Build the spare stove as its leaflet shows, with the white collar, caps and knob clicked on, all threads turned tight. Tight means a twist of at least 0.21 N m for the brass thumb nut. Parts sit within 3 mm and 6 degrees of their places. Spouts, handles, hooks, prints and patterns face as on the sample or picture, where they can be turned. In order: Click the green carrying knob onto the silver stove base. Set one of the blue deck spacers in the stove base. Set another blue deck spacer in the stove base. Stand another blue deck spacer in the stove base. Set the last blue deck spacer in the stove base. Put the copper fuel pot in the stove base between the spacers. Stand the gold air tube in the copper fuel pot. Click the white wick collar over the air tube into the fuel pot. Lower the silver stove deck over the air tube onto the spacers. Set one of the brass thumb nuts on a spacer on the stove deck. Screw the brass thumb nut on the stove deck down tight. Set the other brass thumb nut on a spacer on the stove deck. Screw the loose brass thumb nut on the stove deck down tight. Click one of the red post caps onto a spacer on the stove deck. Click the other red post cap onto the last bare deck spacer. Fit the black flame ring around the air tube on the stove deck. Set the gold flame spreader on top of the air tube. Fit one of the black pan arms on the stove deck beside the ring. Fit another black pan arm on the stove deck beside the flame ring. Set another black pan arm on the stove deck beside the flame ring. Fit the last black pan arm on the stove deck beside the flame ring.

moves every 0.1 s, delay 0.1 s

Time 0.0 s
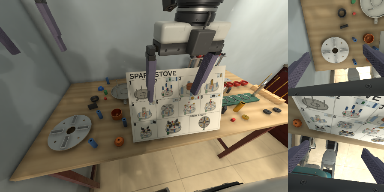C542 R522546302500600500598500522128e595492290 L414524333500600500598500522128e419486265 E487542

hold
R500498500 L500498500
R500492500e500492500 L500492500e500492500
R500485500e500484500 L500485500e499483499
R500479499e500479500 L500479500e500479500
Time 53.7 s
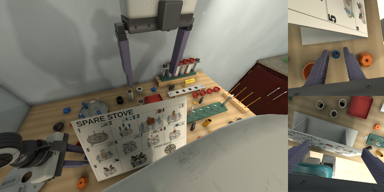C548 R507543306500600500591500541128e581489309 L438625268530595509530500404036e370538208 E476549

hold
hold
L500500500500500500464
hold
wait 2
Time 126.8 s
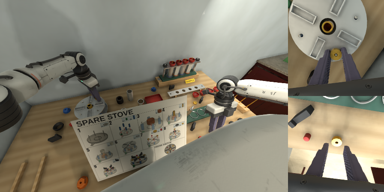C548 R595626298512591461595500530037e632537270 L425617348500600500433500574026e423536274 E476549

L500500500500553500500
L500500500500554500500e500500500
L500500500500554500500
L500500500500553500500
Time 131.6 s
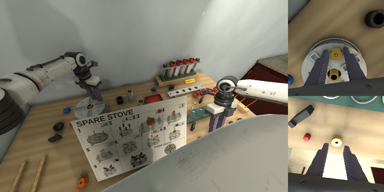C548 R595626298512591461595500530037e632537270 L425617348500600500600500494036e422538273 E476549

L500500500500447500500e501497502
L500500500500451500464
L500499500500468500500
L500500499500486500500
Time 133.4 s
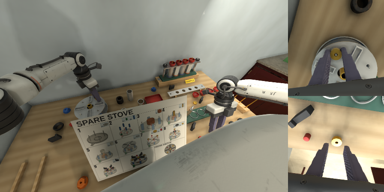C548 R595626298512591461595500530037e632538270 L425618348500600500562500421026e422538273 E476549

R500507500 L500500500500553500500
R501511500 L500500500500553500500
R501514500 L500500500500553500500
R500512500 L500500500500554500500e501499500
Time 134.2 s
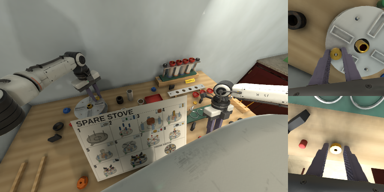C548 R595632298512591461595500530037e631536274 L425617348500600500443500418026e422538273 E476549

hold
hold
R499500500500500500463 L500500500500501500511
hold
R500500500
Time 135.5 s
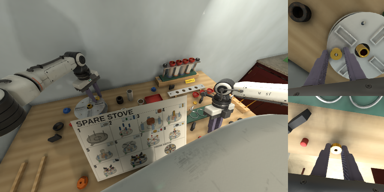C548 R595628299512591461595500530026e631536272 L425617348500600500477500403037e422539273 E476549

R493455518 L500501500500453500500
R489452519500501500500 L500499500500456500500
R480455520499503500500 L500493499500473500500
R470461519499505500500 L499485499500491500500
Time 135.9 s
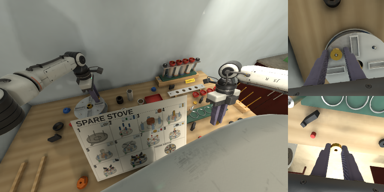C548 R590608306511592462596500529026e630535277 L425617348500600500541500409037e421537273 E476549

R459471517500507499500e492495518 L496472497500497500500e490480497
R452480515500509500500e480490538 L491462492500496500500
R447486514499509500500e475487540 L484457484500491500500
R445490513499510500500e473486538 L476460477499487500500
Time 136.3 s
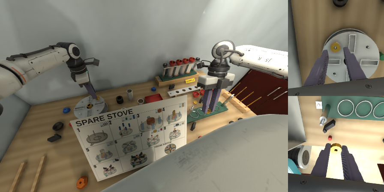C548 R571596314507591460598500518026e621531293 L423603345500600501548501412037e412526269 E476549

R446491512500510500500 L470466471499484499500
R446491512501510501500 L468470468500482499500
R445493511501511501500 L467474467500482500500
R445494510500512501500 L466477466499482500500
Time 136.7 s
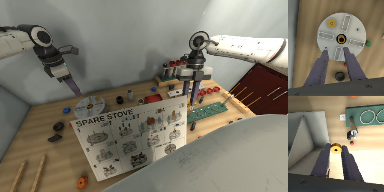C548 R547592319502591460600499503026e608526308 L409588332500600501569501427037e395517256 E476549

R445495508500512501500 L465482467499481499500
R445496507500512501500 L465488467499481499500
R444497506500513501500e466492519 L466494467499482500500e479494468
R444498505501514501500 L466499467499482500500e481496468
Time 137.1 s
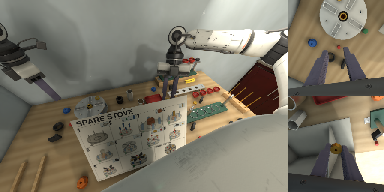C548 R523590323494591459599499484026e592524318 L394581318500600501587500450037e384513241 E476549

R444500503501514501500 L466505467499481500500e482501468
R444501502500514501500 L466510467499481500500
R444502502500515500500 L466516467499481500500
R444503501501516500500 L466521467500482500500
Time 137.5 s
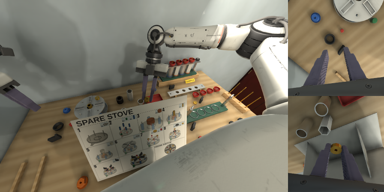C548 R498590324486591462593499463026e575522324 L379584303500600500597500477037e376515226 E476549

R444503499501516501500 L466523467500482500500
R444504498501516501500e463498504 L468523469499482500500e491509472
R444505498500516501500e462497502 L472520473499485500500e494507478
R444506498500516501500 L477516479500488500500e496506482
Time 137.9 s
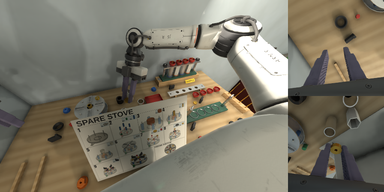C548 R473592323477591467581499442026e558522326 L365594289500600500600500505037e372520213 E476549

R445507498501517501500 L485511485500491500500
R445506498501517501500 L491505491500495500500
R445506498501517501500 L496502496
R445507497501517501500
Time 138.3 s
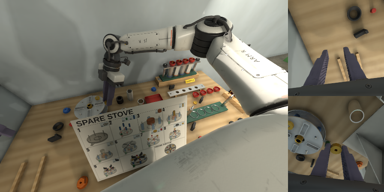C548 R448594321469591473564499423026e539522324 L358598283500600500599500516037e371522209 E476549

R445508497501516501500
R446508498501516500500
R449511499501516500500 L500500500
R454516499501515501500
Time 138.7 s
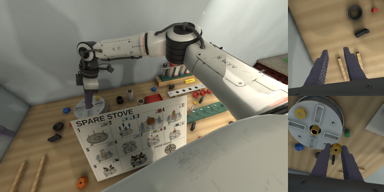C548 R423597319464591481544499410026e518526316 L358598283500600500599500516037e371522209 E476549

R466522500501511501500
R478525501501507501500
R489521502
R497514501501501500500
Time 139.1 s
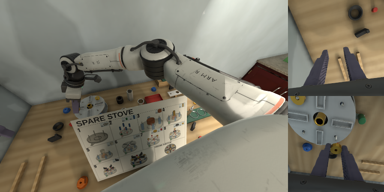C548 R410607319461591487530500405026e508533309 L358598283500600500599500516037e371522209 E476549

R500507501
hold
R500500501500500500500
hold
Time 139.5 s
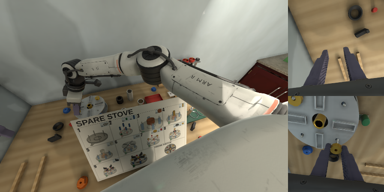C548 R410610319461591488530500404026e507534309 L358598283500600500599500516037e371522209 E476549

R501500500
R501503499
R501506500
R501508500
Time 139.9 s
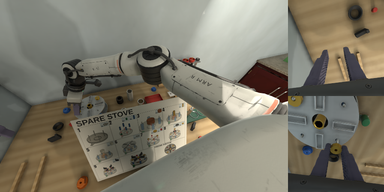C548 R410611319461591488530500404026e507534309 L358598283500600500599500516037e371522209 E476549

R500509501
R500508501
R500507500
R500505501
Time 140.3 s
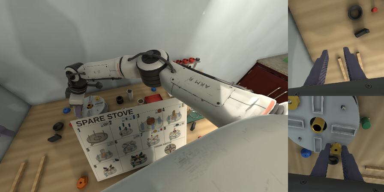C548 R410614319461591488530500404026e507537308 L358598283500600500599500516037e371522209 E476549

hold
R500501501
hold
R500501501500500500511
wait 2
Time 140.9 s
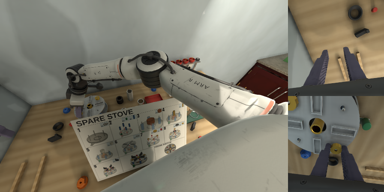C548 R410615319461591488530500405026e507537308 L358598283500600500599500516037e371522210 E476549

hold
hold
hold
R500499499 L500500500500499500500
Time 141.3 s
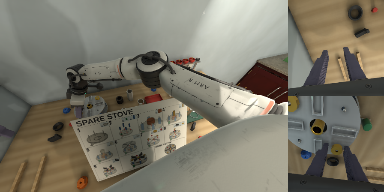C548 R410615319461591488530500404037e507537308 L358598283500600500599500516037e371522209 E476549

R500493499 L502500501500497500500
R502485500e503486504 L504500503500495500500
R512475500 L508500506500491500500
R524467501500500500495 L511500508500487500500
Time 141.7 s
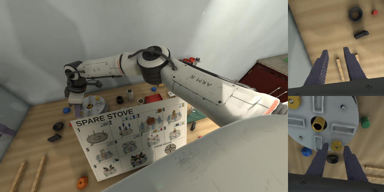C548 R412608319461591488530500404037e510531311 L360598284500600500597500524037e371521211 E476549

R536467504 L514500509500484500500
R544472508499498500500 L515501510500482500500
R549477512499497499500 L515501510500482500500
R551480515500497499500 L515501510500482500500
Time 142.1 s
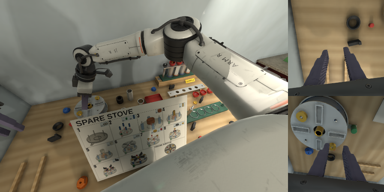C548 R430596322461591487531500405032e529519320 L366598289500600500587500549037e372521214 E476549

R551483517500497499500 L515501510500481500500e503493511
R552484518499497499500 L515501510500481500500e503494511
R552485518499497499500 L515500511500482500500
R552486518500497498500 L515501510500482500500
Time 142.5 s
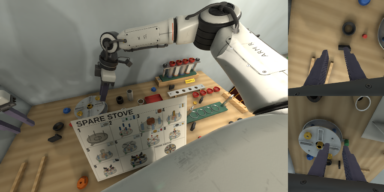C548 R453589330462591486535500406032e551515325 L373599293500600500570500571037e373520219 E476549

R551485517500497498500 L515501510501482500500
R552485516500496499500 L515501510501482500500
R553487513500495499500e543497494 L515500511500481500500
R554489510500494498500e541497491 L515500511500481500500
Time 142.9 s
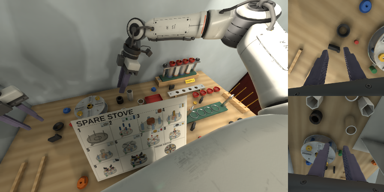C548 R476582337464592485540501409032e571514323 L380600298500600500547500588037e375519224 E476549

R555492506500493498500e541500489 L514501510500482500500
R556494502500493498500 L514501510500482499500
R557497498501491497500 L515500511500481499500
R557500495501490497500 L515500510500482500500e506495512
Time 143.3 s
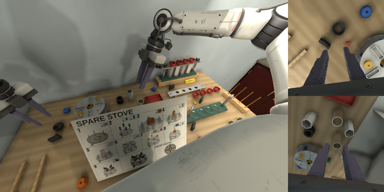C548 R501579338468593482551501414032e590515317 L386600303500600500520500598037e377518230 E476549

R556502490501489497500 L515501510500482500500e506495510
R555505485501488497500 L515500510501482500500e506496511
R554508481501487497500 L515500510501481500500
R552510478501486497500 L515500511500481500500
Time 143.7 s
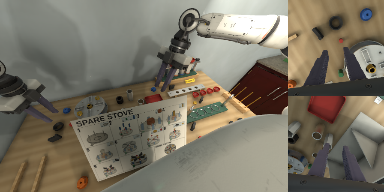C548 R525581332474594479565501424032e607520308 L393600307500600500492500600037e380516235 E476549

R550512475502485497500 L515501511500482500500
R549514473502485497500 L514501510500482500500
R548516471502485497500 L514501510500482500500
R546516470502485497500 L515501510500482500500
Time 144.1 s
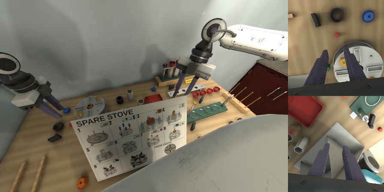C548 R547587320482596477580501441032e621528293 L400600312500600500464500593037e383516241 E476549

R546516470502485497500 L515501510500481500500
R546517470502485498500 L515501510500481500500e510496512
R545518470502485498500 L515502510501482500500e510495512
R543520470503485498500e513527450 L514505510501483500500
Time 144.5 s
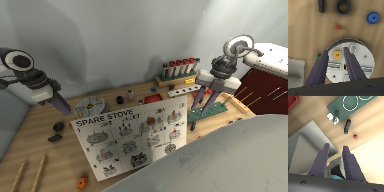C548 R567595306489597478592501460032e631538273 L406601316500600500439500579037e387515246 E476549

R536526472502487498500 L511512508500486500500
R526534475502489498500 L508519506500490500500
R514540480501492498500 L505518504500494500500
R502542485500495499500e501502487 L502512502
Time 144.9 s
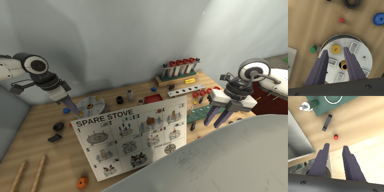C548 R579609295495598480597500476032e634545255 L410607319500600499427500568037e390518250 E476549

R495539490 L500507501
R493533494 L500502500
R494524496e501491509
R496514498e502490506
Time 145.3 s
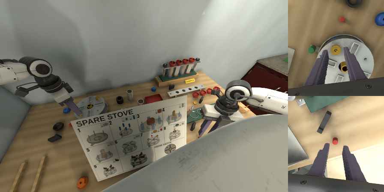C548 R576624292496598479598500478032e634543257 L410609319500600500427500568037e390518251 E476549

R498506499
hold
hold
hold
hold
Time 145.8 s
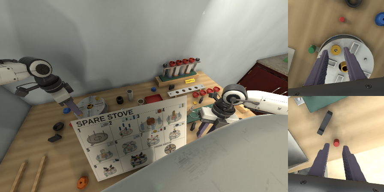C548 R576626292496598479598500478032e634542258 L410609319500600500427500568037e390519251 E476549

L500504500
L500508500501499500500
L500513500
L500515500
L500512500
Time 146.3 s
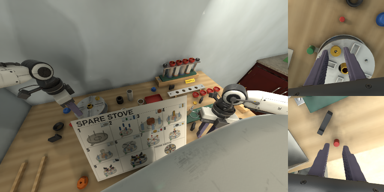C548 R576626292496598479598500478032e634542258 L410614319500600500426500568037e390521251 E476549

L500508500
L500504500
hold
hold
